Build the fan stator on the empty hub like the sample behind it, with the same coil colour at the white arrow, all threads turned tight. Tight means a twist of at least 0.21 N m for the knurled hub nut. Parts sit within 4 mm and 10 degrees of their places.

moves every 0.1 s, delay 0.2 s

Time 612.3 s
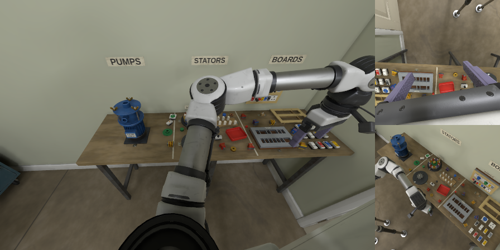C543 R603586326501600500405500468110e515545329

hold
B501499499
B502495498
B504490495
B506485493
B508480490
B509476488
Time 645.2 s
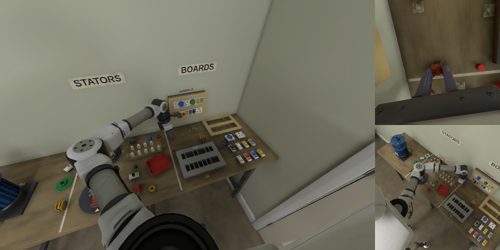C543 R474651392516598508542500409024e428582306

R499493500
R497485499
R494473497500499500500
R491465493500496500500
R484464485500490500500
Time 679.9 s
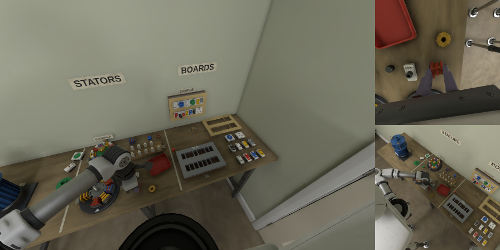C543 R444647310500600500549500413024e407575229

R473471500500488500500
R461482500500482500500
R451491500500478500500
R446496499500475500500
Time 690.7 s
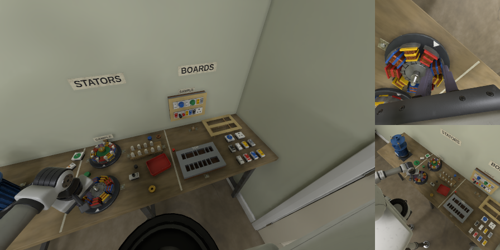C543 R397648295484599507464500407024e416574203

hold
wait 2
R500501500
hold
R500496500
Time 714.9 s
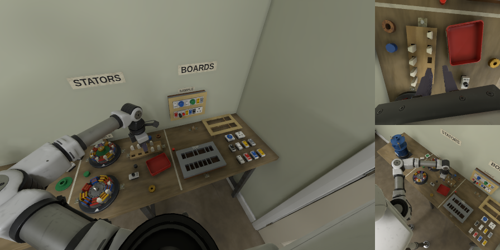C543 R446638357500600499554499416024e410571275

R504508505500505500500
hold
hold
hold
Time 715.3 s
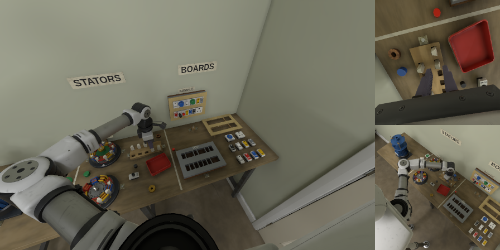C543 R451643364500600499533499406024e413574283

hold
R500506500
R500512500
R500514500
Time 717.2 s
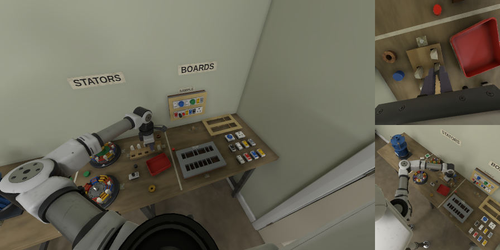C543 R450647364500600500533500406011e413576283

R492467492500487500500
R486472486500478500500
R479482479500468500500
R474492474500460500500
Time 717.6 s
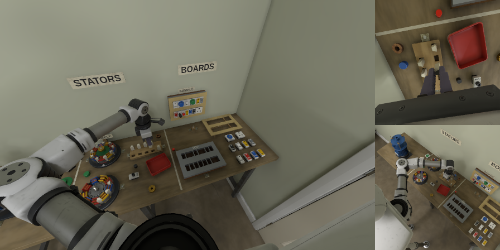C543 R449635362500600500543500409011e412570280

R472497472500455500500
R471499470500453500500
R470500470500453500500
R470500470499453500500
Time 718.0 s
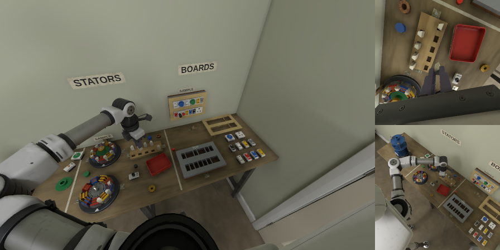C543 R438630351500600500585500447011e408566266

R470500470499453500500
R471499470500453500500
R471499470500453500500e500497464
R471500470500453501500
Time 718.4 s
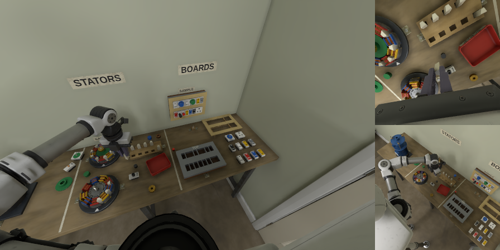C543 R425630338500600500599500516011e407563250

R472502472500456501500
R475505475500461500500
R481510481500469500500
R487513487499479500500
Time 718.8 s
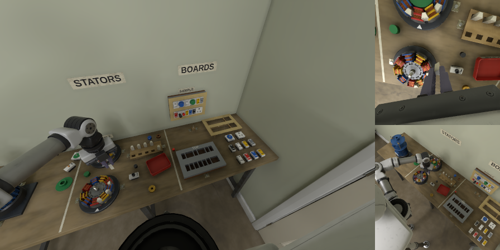C543 R413630325500600500566500575011e408561235

R493512493499489500500
R497510497500496500500
R500506500
hold
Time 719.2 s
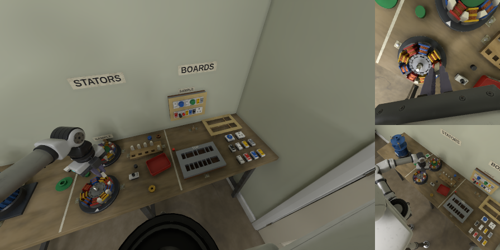C543 R407635319500600500536500593011e408562230

hold
hold
R500505500500500501500
R500511500
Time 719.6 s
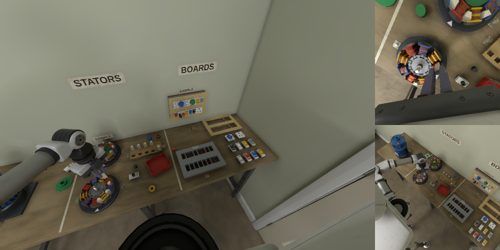C543 R407637319500600500536500593011e408563230

R500516500
R500518501
R500516501
R500513500
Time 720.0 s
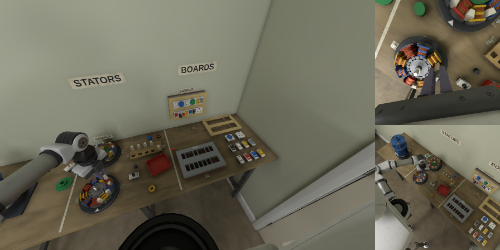C543 R407641319499600500536500593011e408565230

R500507499
hold
hold
R500501500500500500513
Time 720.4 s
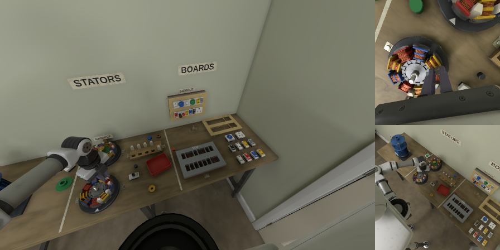C543 R407646319499600500536500593011e407568231

hold
hold
hold
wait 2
R500497500
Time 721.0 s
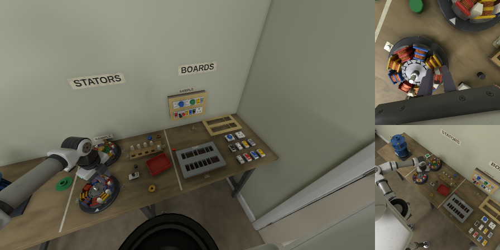C543 R407646319499600500536500593024e407568231

R500491500
R502483503500499500500
R507477507500497500500
R515477514500494500500
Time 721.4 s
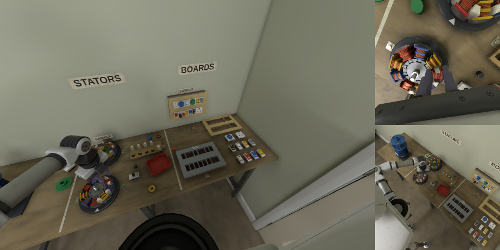C543 R407644319499600500535500594024e408567231

R525482522500490500500
R533489530500487500500
R539498536500485500500
R543503539500484500500
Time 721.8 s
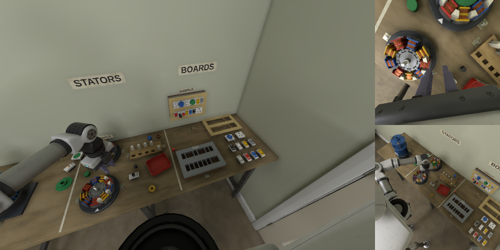C543 R417635328499600500522500598024e407561240

R544504539500484500500e502504547
R543504539500483500500
R543504539501483500500
R543505539501484500500
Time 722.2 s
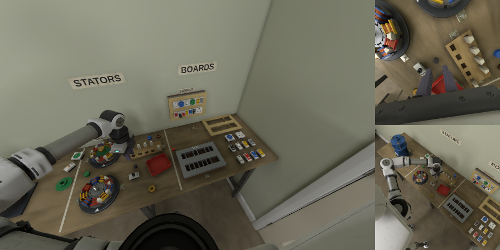C543 R433636343499600499501501600024e408561256

R542506537500484499500
R537508533500486499500
R529510526501489500500
R519511517501493500500
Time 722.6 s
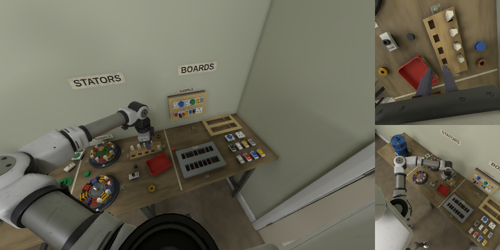C543 R452638360500600499476501597024e413562278

R509510509501496500500
R503507503
R501503500500500500500
hold
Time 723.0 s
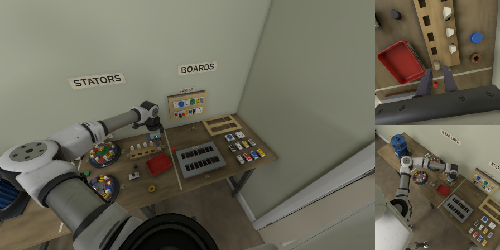C543 R459643367500600500467500594024e417565289

R500500500
hold
R500503500
R501509500
R502513500
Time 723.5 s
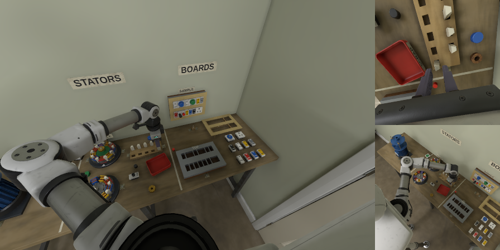C543 R459643367500600500467500594024e417565289

R501513500
R500510500
hold
hold
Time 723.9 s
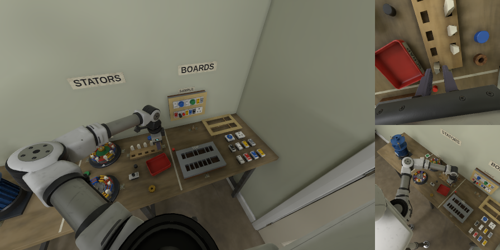C543 R459649367500600500467500594024e417568290

hold
R500500500500500500476
hold
hold
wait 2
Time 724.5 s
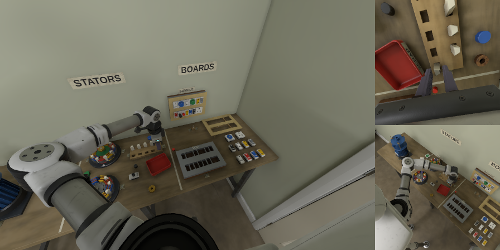C543 R459649367500600500467500594024e417568290

hold
R500496500
R500489500
R499479499500501500500
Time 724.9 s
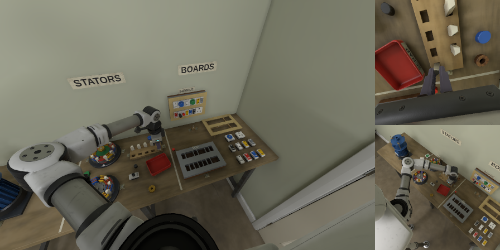C543 R459649367500600500467500594011e417568290

R497470498500504500500
R492466494500512500500
R485469488499521500500
R477478483499532500500
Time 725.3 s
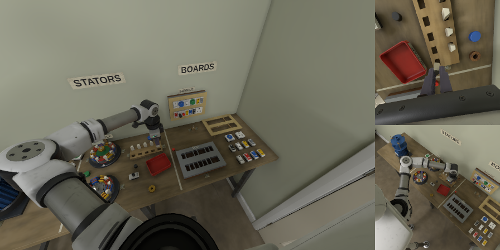C543 R458639366500600500472500596011e417564288

R470489479500542499500e486503468
R467496475500549499500e485508464
R465499473500551500500e487507464
R465500473500552500500e489506464
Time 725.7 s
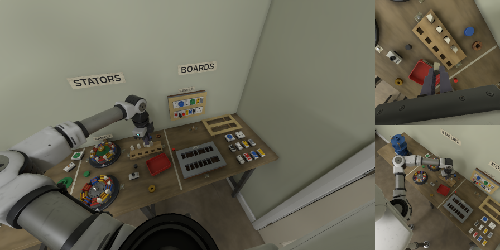C543 R448630358500600500525500597011e413560277

R465500473499552500500e490508463
R465500473499552500500
R464500473500552500500
R464500473500553500500
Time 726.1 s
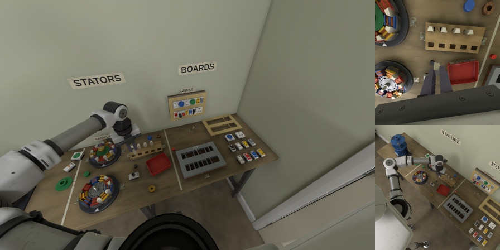C543 R432630346500600500586500551011e408564261

R465499474500553500500
R465500474500552500500
R465500473500552500500
R466501474499551500500
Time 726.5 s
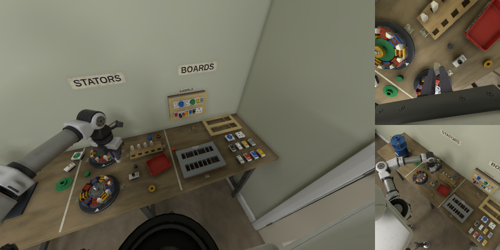C543 R417630334500600500597500475011e406566246

R467503476499548500500
R472507479500541500500e502510479
R480511484500531500500e501513485
R488513490500519500500e501509491
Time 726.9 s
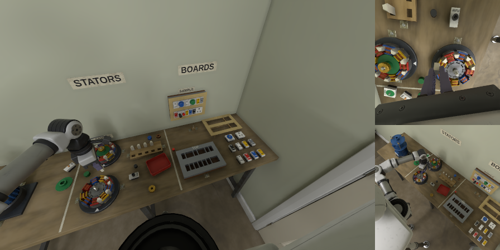C543 R402631323500600500555500417011e407569234

R494512496500509500500e500506498
R498508499500503500500
R500504500
hold
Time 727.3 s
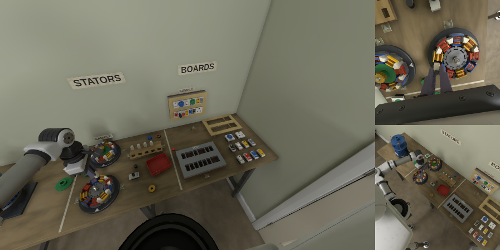C543 R398636319501600500533500406011e407574229

hold
R500499500
hold
R500501500
R499505501
